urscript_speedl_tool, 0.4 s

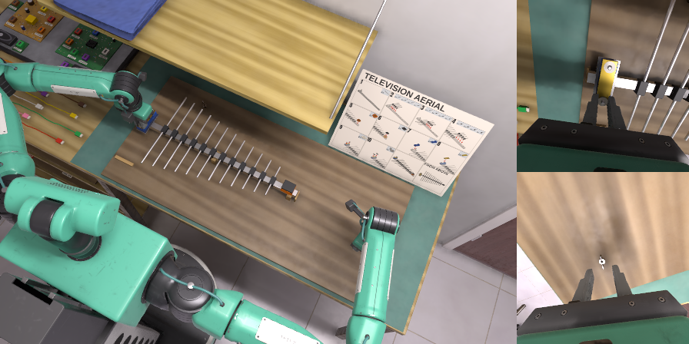R 363 1266 317, -1 100 -1, 64 1 77, 34. L -340 1256 711, 0 100 1, 89 0 -45, 17. Base. Camera 1343, 4 92 40, 100 -4 0

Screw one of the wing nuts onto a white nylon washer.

speedl(in_tool([0.000, 0.000, 0.000, 0.00, 0.00, 0.00]), a=5) # right
rq_move(177) # right
speedl(in_tool([0.000, 0.001, 0.000, 0.00, 0.00, 0.00]), a=5) # left
rq_move(191) # left
set_base([0.000, 0.000, 0.000])
